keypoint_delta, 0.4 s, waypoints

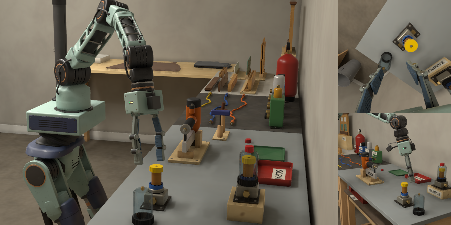R -50 463 1413, 11 97 -24, 71 9 70, 70. Camera 636, 0 23 97, 100 -1 0

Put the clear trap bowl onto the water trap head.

R493505487569476462437514509
